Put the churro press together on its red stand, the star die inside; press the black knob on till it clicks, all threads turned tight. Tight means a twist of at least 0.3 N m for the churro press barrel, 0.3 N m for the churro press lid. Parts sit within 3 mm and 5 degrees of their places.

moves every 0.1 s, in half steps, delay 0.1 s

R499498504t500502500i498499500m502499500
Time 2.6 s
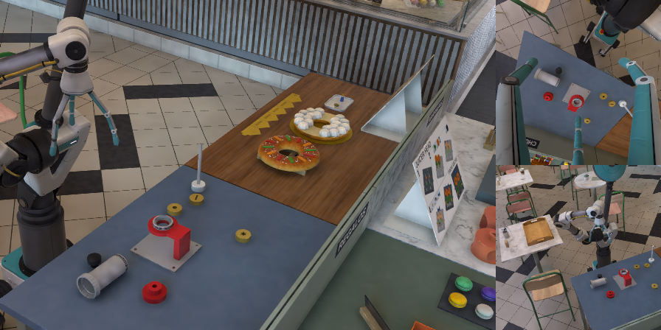C532 R405708598500600500554500584175t500404700i583548700m417548700e330669564

Rt500507500i493496501m507496501
Rt500521504i480489505m520489505
Rt500523505i480488505m520488505
Rt500522503i482490503m518490503
Rt500515500i488493500m512493500
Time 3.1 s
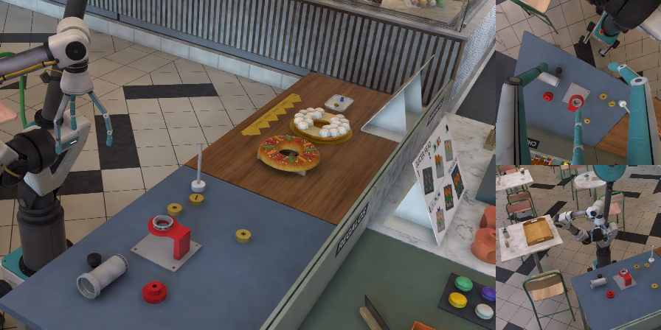C532 R405708598500600500554500584122t500433704i559534705m441534705e330669564

Rt500511499i491495499m509495499
Rt500511498i491495498m509495498
Rt500511498i491495498m509495498
Rt500511498i491495498m509495498
Rt500509497i491495497m509495497
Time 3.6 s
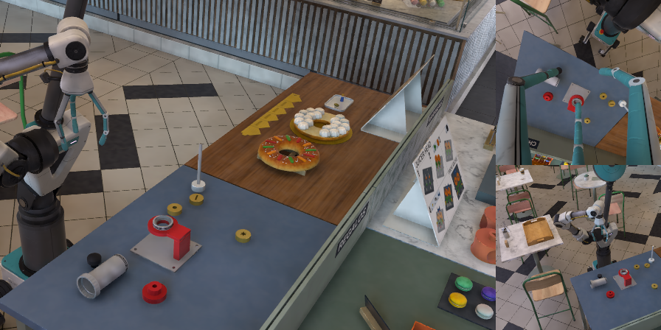C532 R405708598500600500554500584090t500450701i545526702m455526702e330669564

hold
Rt500502499
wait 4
R499496504
R497496506
hold
hold
hold
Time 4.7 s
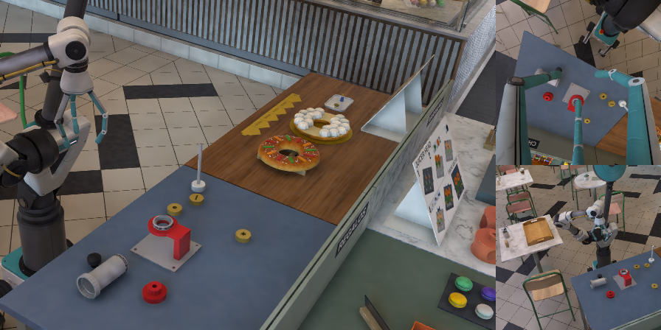C532 R405707598500600500554500584077t500455700i539523700m461523700e330669564

hold
R499496504
R497490506e491490509
R497482506e476472527
R495468507498500498500e464454542
R493456509e461438551
R493446507e463430552
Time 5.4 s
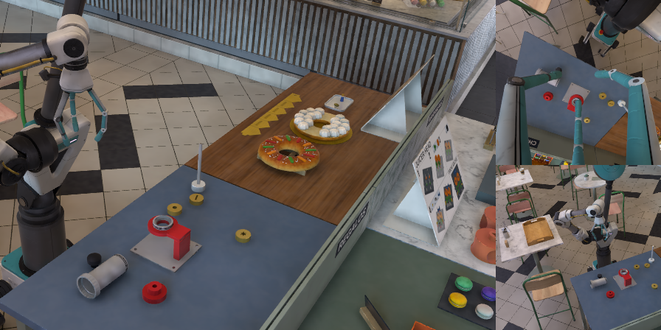C532 R405704599500600500554500584077t500455700i539523700m461523700e326663570

R495436505e475430539
R498428504e487434523
R498428502e495440509
R500434502e500444500
R500438502e501446496
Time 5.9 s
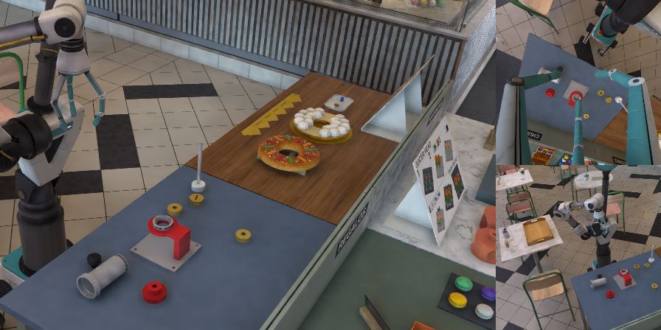C532 R404692599501600500554500584077t500455700i539523700m461523700e323650576

R499440504e501446494
R499436504e501446494
R499438504e501446494
R502438502e501448494
R502438502e503448494
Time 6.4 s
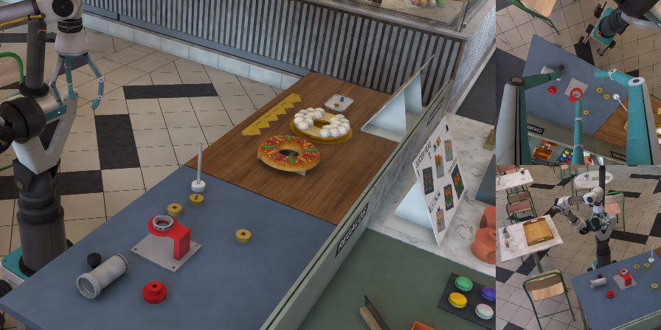C532 R404680599501600500554500584077t500455700i539523700m461523700e323639576

R502440502e503450494
R502442502e503450494
R502442502e503452494
R502442502e503452492
R502442502e503452492
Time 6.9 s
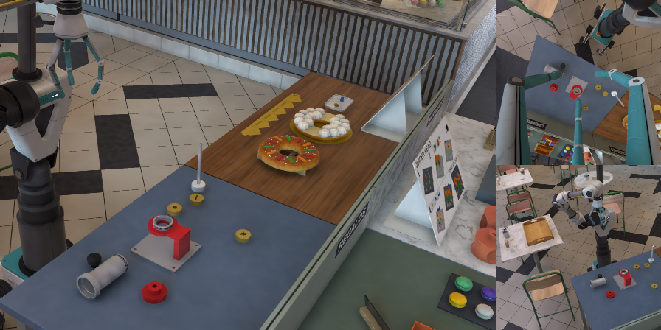C532 R404669599501600500554500584077t500455700i539523700m461523700e324629576

R500440502e503452492
R500440502e503452492
R501442504e503452492
R502442502e505452493
R502444502e505452493
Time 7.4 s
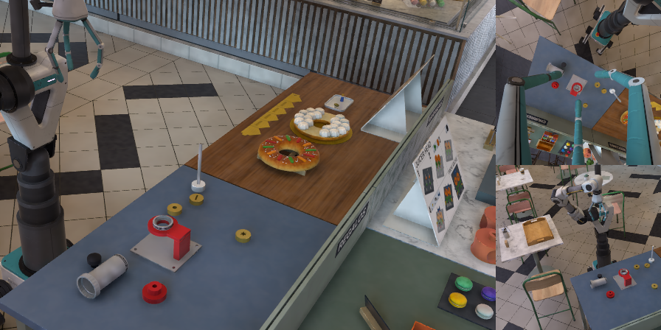C532 R404658599501600500554500584077t500455700i539523700m461523700e325619575

R502442502e505452495
R502444502e503452492
R502442502500500500500e503450492
R502446502e503450492
R502450502e501452490
